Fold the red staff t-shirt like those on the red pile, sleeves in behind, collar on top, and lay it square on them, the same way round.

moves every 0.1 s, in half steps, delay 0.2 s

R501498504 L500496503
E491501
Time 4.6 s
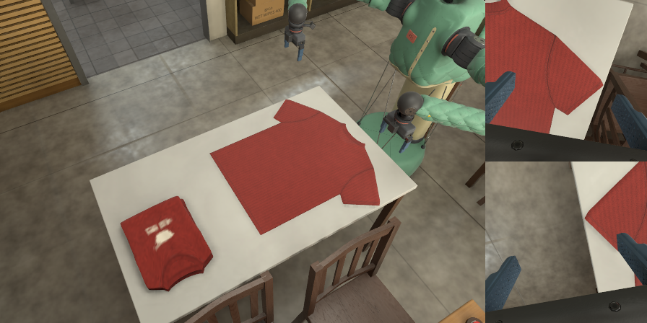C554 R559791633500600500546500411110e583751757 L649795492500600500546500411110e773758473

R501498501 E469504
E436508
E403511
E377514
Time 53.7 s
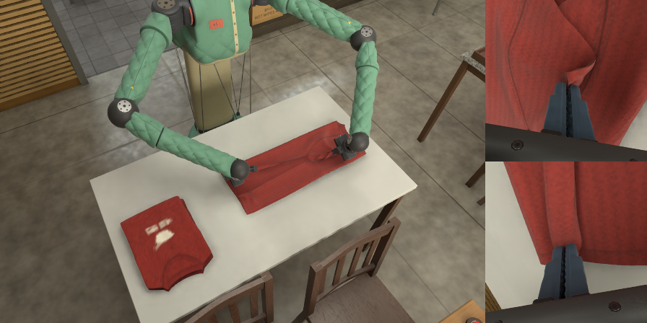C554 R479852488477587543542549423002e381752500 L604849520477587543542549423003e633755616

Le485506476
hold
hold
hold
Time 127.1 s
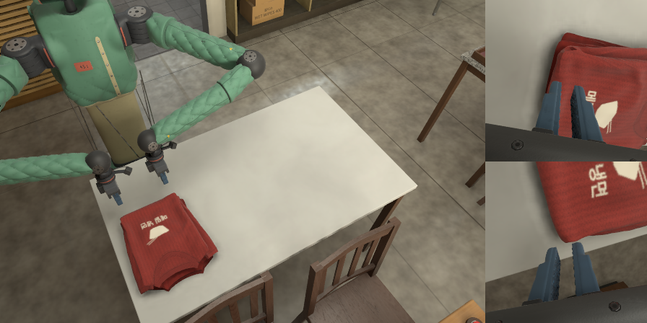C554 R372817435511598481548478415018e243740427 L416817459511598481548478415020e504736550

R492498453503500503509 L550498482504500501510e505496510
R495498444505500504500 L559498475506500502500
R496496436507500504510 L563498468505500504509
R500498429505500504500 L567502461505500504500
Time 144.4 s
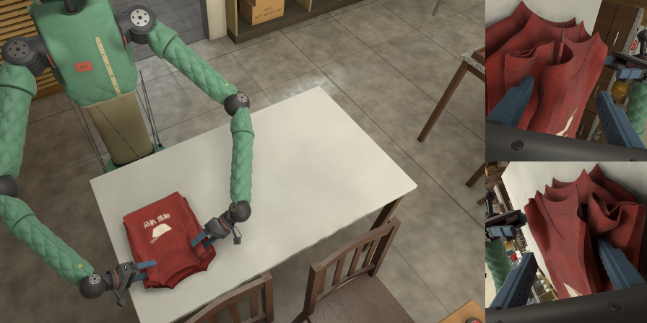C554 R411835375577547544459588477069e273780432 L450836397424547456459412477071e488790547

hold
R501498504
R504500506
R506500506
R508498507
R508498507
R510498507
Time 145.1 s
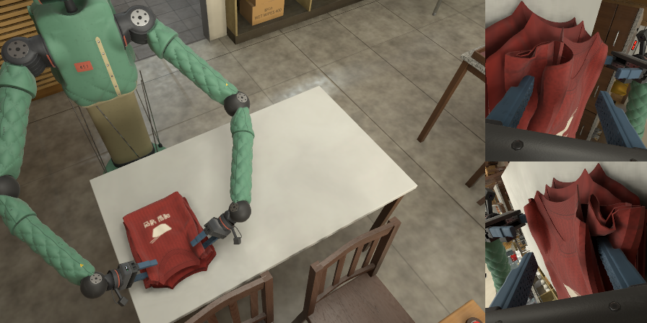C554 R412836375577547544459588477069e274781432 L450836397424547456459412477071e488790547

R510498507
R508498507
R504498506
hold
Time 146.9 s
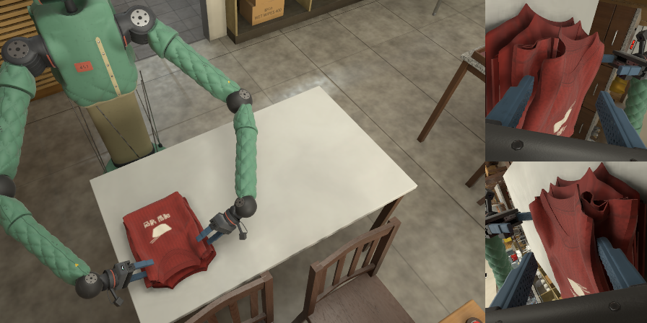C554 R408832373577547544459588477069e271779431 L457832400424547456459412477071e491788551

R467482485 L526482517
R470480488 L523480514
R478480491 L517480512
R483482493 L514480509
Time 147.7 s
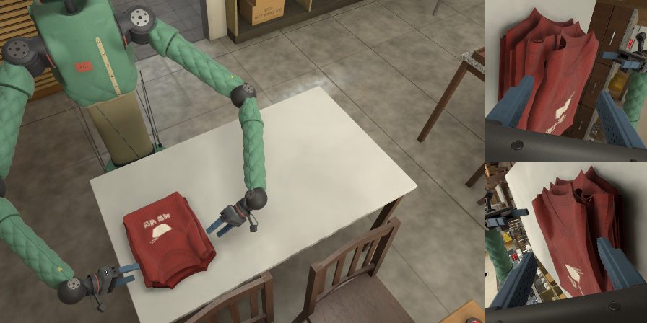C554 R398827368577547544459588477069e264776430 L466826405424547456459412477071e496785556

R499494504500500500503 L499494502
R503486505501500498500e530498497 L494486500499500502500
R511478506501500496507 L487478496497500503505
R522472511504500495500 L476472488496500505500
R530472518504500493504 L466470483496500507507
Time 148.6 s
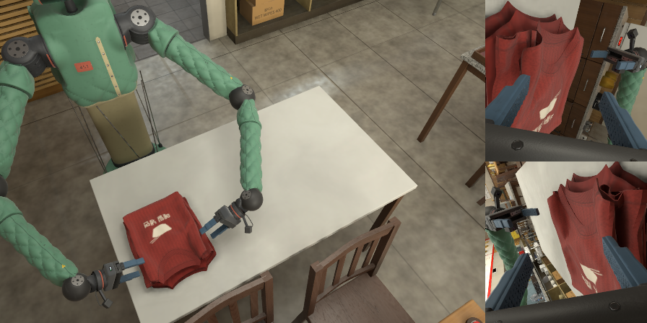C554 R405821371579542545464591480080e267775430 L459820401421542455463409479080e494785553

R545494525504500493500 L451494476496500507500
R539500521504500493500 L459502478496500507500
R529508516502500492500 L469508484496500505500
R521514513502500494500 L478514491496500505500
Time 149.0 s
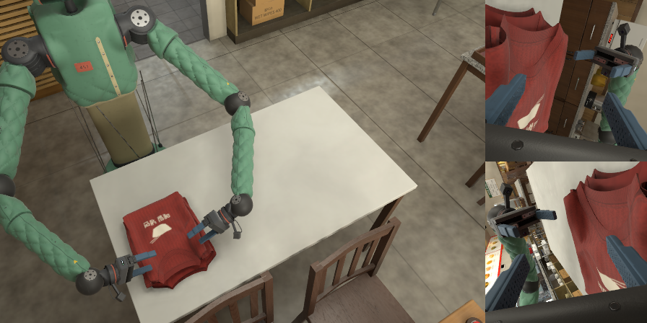C554 R417818377581536547469593483088e274778431 L447818394419536454469407483088e487792547

R510518507503500497500 L487518496
R504520501501500498503 L494520498499498502503
R502520501501502498500 L500520500
R499518502 L502520501
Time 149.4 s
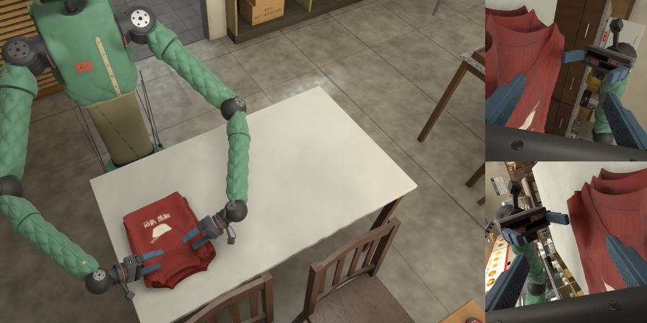C554 R421822378582532547472595484088e277781432 L443822392418532453472405484088e484795545

R496518499500500500500 L502518501e470522476
R494516498 L501516503e468526477
R494514498 L503514503e466526476
R494510498 L506510502e468520477
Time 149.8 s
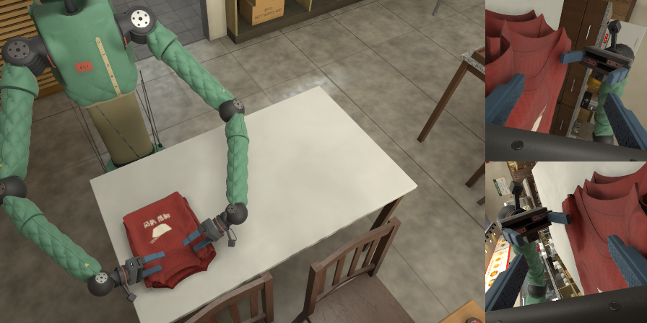C554 R421826378583531547473595485091e279784433 L444826391418532453472405484091e482798545

R496508499 L501510503e470518476
R498506499 L501506503e474514475
R498504499 L500506500e474510475
R500502500 Le477506474
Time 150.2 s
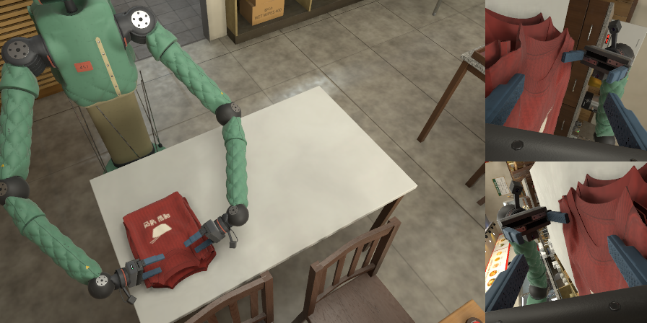C554 R420830377582531547473595484091e280785434 L445829392418532453472405484090e478803545

L499500502
hold
hold
hold
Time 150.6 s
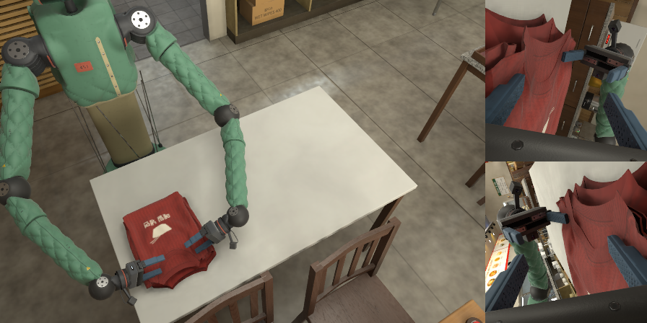C554 R420831377582531547473595485091e281786434 L445831391418532453472405484090e476805544

hold
R499500502 L500500500
R499502502 L499502502
R499502502 L497504501e476508476
R499502502 L497502501e474510475
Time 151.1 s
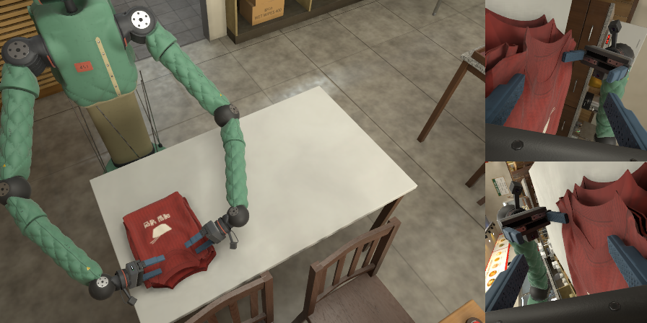C554 R420832377582531547473595484090e281786434 L445831391418532453472405484090e476805544

hold
L497500501
hold
hold
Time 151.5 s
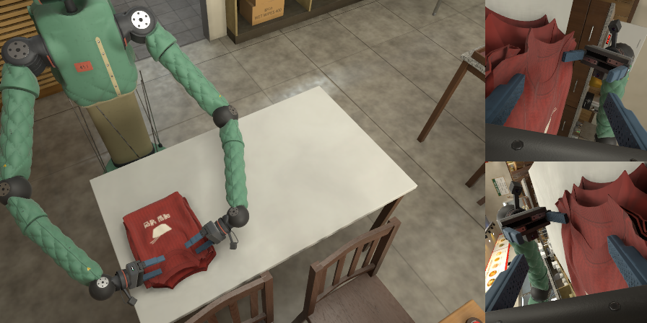C554 R420832377582531547473595485090e282786434 L445832391418532453472405484090e475806544

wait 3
R499494504 L497494501
R497488503 L499488502
R495478503 L498478506
R494468504 L499468508
R490460505 L501462511
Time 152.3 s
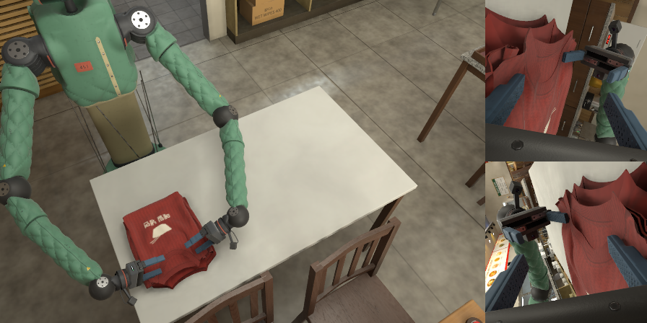C554 R420831377582531547473595485091e280785434 L445831391418532453472405484090e475806544

R484456503499500502500 L506456513501500498500
R479458500497500503500 L512458516501500496500
R474460496497500503500 L519458519501502496500e514474494
R463466490496500505500 L528466524504502495500
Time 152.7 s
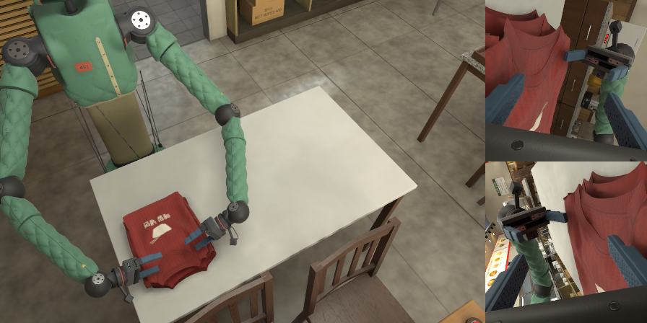C554 R418824377582532547472595484091e276783432 L446824393418533453472406484091e478805546

R458470487496500507500 L536468526504500493500
R452476485495500509500 L539476529504500493500
R452482485495500509500 L543480531504500493500
R453486483496500507500 L539486529505500491500
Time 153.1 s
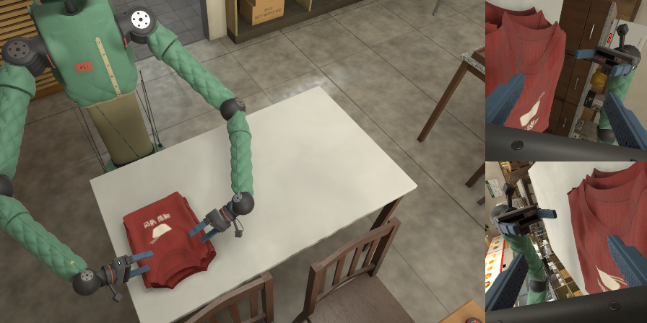C554 R411817375581537546468593482091e269777431 L452817398419537454468407482091e484800550

R458490488496498507500 L533490527504500493500e513480500
R465494493498498506500 L524494523504500495500
R476494496498500506500 L519496519502500494500
R485498500 L507496511
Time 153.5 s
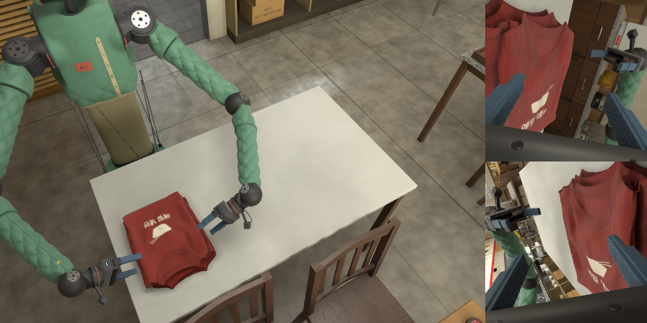C554 R400815371578543545463590478091e261772430 L461814404422544455462410478091e491795556

R494496500
hold
hold
R497494503498500499500 L500494506502498501500
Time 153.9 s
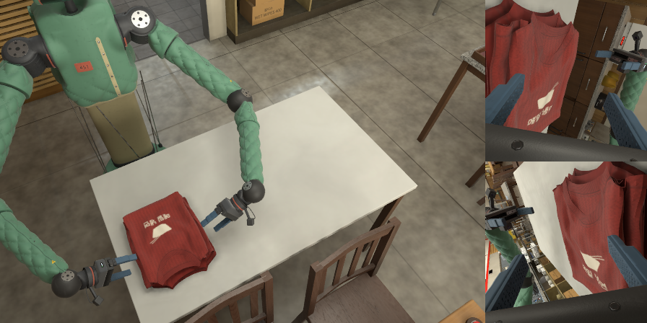C554 R398815371577545544461589478091e260771429 L463814406423546456460411478091e491794557

R492490506496498501500 L501490511504498499503
R482484509494496504500e510484495 L503484518509494499500
R476478515492496506505 L502478526513490498500
R466472521487494506500 L503474537518488497500
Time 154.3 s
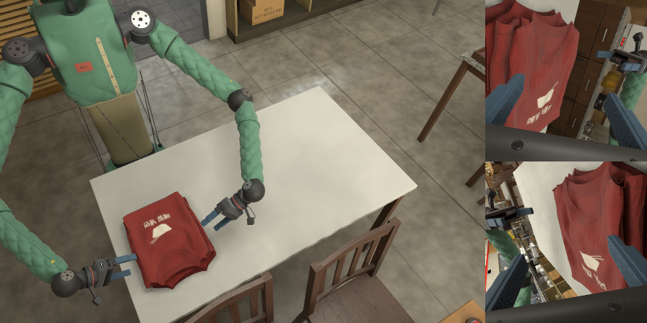C554 R397814371577546544461589476091e259771429 L463814406423546456461411476094e492794558

R459470524485492508509 L504470545522486497506
R450466530484492510500 L503466556525484495500
R444468537482490511503 L503464564527482494503e534458538
R441468540482490511500 L501468570527482496500e532456538
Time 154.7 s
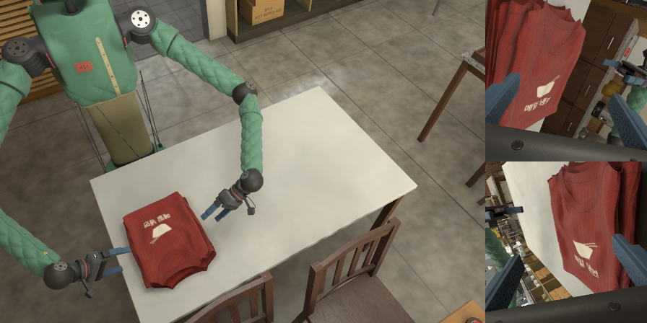C554 R391809374573553543458584467100e250764429 L464809413428554455462416461100e498789565

R437470545482490511504 L499468573528480497504
R437472547482490511500 L496474577528480497500
R433474550482490511503 L495476580529482495503
R430476555482490511500 L495476587529482495500
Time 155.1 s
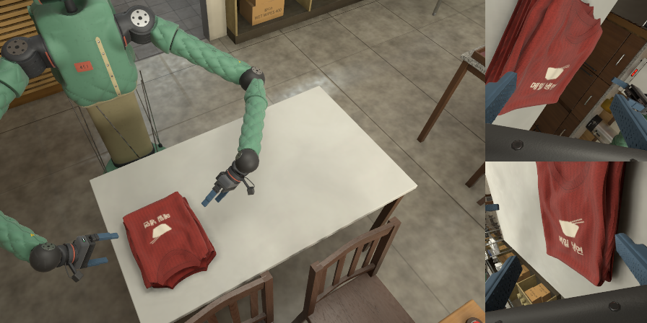C554 R377802384564566539453574451107e232753432 L464802430438566458467429437107e508777581

R429480557484490512500 L493478588527482496500e520464542
R431482558484490512500 L491482587527484496500e518464542
R436484555484492510500 L490482583524486497500
R447488546487494508500e465482516 L492486571521488499500
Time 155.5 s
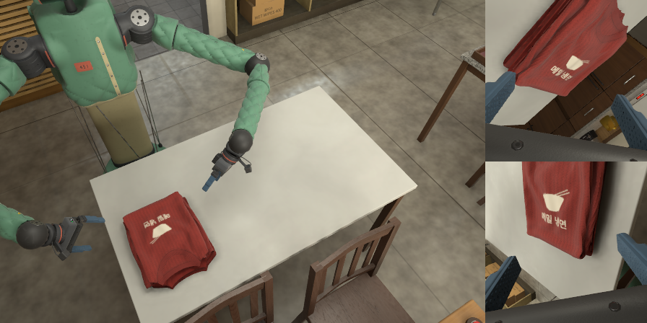C554 R362798396556576533451562439110e217747437 L463798448446576464475445420110e514768594

R459490537492494506500e475482511 L493492554515490499500
R473494525494496504500e490494505 L497494537511494499500
R482498515497498503500e497502501 L496498524507496498500
R491496508499498502500
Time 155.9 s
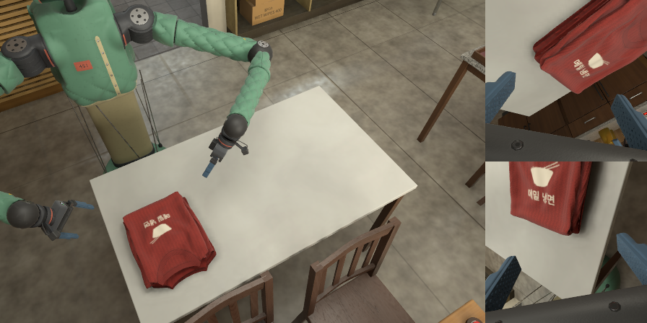C554 R352796404551581528451554432110e209743441 L462795461450581470482456412110e515764601

L496498505502500501500
R499494502
hold
L499498502
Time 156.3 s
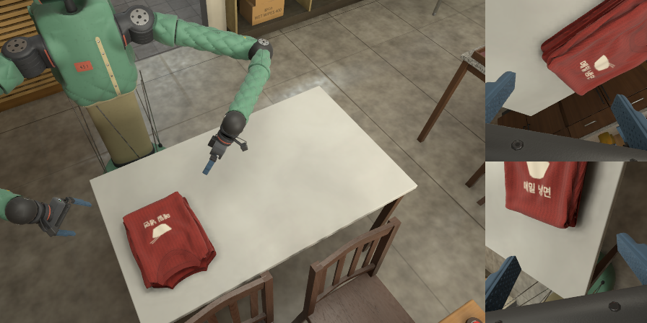C554 R350796406549582528451553430110e207742442 L461795464451583472484460410110e516763603

hold
hold
L499498502
hold
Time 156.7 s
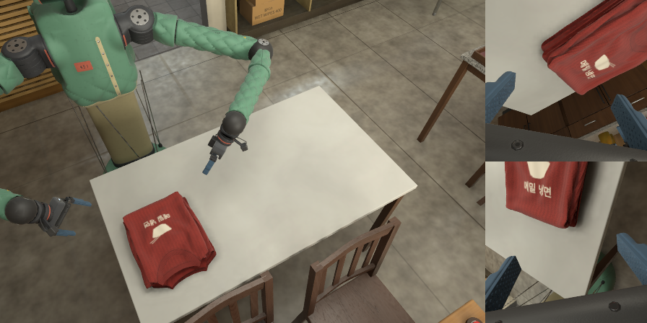C554 R350796406549582528451553431110e207742442 L461795464451583472483460410110e516763603

hold
hold
hold
hold
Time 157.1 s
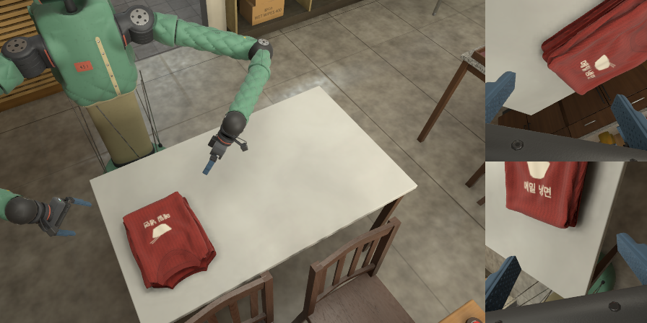C554 R350796406549582528451553431110e207742442 L462796464451583472483460410110e516763603

done
